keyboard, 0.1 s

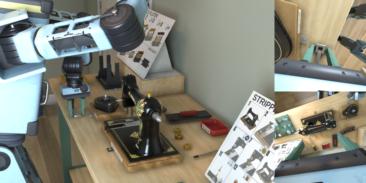R -10 286 1318, 0 100 0, -30 0 95, 110. L -254 681 1561, 1 100 0, -94 1 -35, 40. Base. Camera 696, 0 35 94, 100 0 0

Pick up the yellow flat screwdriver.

L> d1 r13 q2 z6
